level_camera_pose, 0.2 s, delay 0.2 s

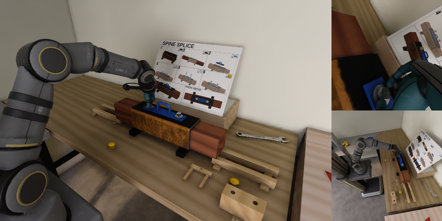R -75 395 753, 0 100 -3, 17 3 99, 14, tips 13 21 91, 14 58 92, 6 37 58. Base. Camera 1348, -1 48 88, 100 2 0
R481599438500600497517503599014t500500500i500500500m500500500 B500500500

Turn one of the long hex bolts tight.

R481599439500600500460500592014i499501500m500500504
